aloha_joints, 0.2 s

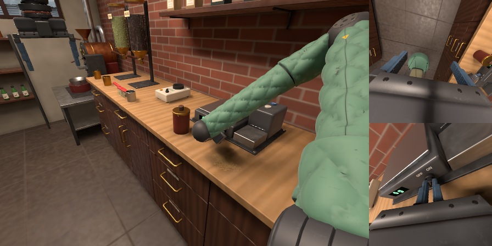R joints -26 120 -5 129 41 -92 -12, 568 -668 942, 21 -87 -45, -91 -1 -42, 11. L joints 122 11 -100 73 -59 96 -119, 810 -109 1293, 0 0 -100, 0 -100 0, 110. Torso joints 601. Camera 132 -64 1388, 67 -56 -48, -64 -77 0
[2.130, 0.195, -1.738, 1.269, -1.038, 1.683, -2.081, 1.00, -0.449, 2.087, -0.080, 2.249, 0.723, -1.605, -0.211, 0.10, 0.601]

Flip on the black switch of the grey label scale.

[2.130, 0.196, -1.738, 1.270, -1.038, 1.683, -2.081, 1.00, -0.427, 2.047, -0.100, 2.269, 0.625, -1.620, -0.107, 0.00, 0.602]
